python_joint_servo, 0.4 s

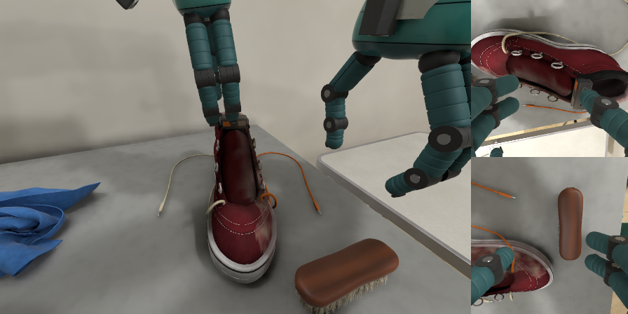R joints 76 67 -59 130 90 -93 -111, 346 -184 959, 1 0 -100, -99 -16 -1, 65, tips 0 -42 145, 12 41 146, -12 41 147. L joints 103 32 -79 90 94 -77 -102, 460 -52 990, 10 -12 -99, 99 -3 11, 55, tips 0 37 145, 12 -36 146, -12 -36 147. Torso joints 481. Base. Head -12 30. Camera 197 -18 1060, 85 -18 -50, -21 -98 0
right.servo_j([1.322, 1.163, -1.037, 2.261, 1.563, -1.616, -1.929])
right.gripper.move(0.065)
right.move_thumb(0.000, -0.042, 0.145)
right.move_index(0.012, 0.041, 0.146)
right.move_middle(-0.012, 0.041, 0.147)
left.servo_j([1.803, 0.556, -1.377, 1.568, 1.633, -1.352, -1.789])
left.gripper.move(0.055)
left.move_thumb(0.000, 0.037, 0.145)
left.move_index(0.012, -0.036, 0.146)
left.move_middle(-0.012, -0.036, 0.147)
torso.move(0.481)
base.move(0.000, 0.000, 0.000)
head.move(-0.209, 0.526)

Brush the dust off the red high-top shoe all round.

right.servo_j([1.205, 1.172, -1.131, 2.361, 1.403, -1.528, -1.874])
right.gripper.move(0.066)
right.move_middle(-0.012, 0.041, 0.146)
left.servo_j([1.802, 0.467, -1.372, 1.377, 1.622, -1.342, -1.916])
left.move_index(0.012, -0.035, 0.146)
